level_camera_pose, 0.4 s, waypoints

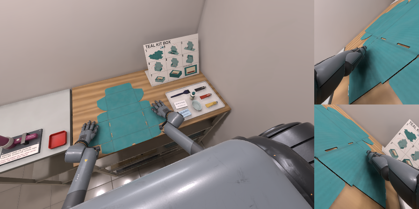R 25 796 424, -8 99 15, -44 -17 88, 31, tips 58 103 74, 34 144 95, 6 156 97, -22 146 95. L -399 793 265, -5 99 15, 27 16 -95, 30, tips 58 -103 74, 33 -143 96, 6 -155 99, -22 -144 97. Base. Camera 1613, 0 84 55, 100 0 0
R506699356492599515456483588031t500500500i500500500m500500500r500500500 L400698316495599515527516405030t500500500i500500500m500500500r500500500 B500500500

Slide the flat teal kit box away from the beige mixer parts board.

R508699353492599513456485588027i499499501m500495506r500497503 L401699313495599514527515405028i499500500m500504503
